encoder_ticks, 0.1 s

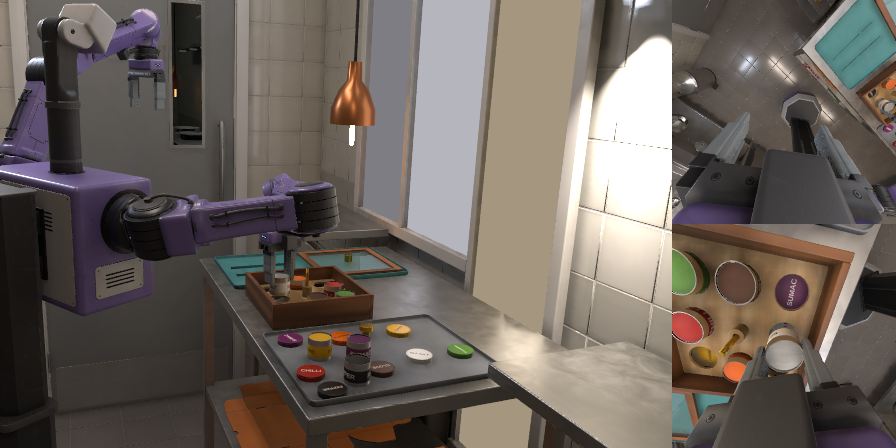R joints 107 55 73 112 66 101 -54, 470 -212 84, 0 -1 -100, -98 20 0, 49. L joints 160 5 -4 51 52 -141 48, 499 310 472, 0 0 -100, 0 -100 0, 94. Torso joints 765. Base. Camera -670 -1158 561, 80 55 -22, 57 -82 4
3262,2673,2880,3319,2802,3198,1428,49,3872,2100,1997,2623,2636,445,2593,94,765,0,0,2048

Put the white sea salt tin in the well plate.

3253,2672,2878,3320,2800,3186,1435,40,3872,2101,1997,2623,2635,445,2592,94,765,0,0,2048
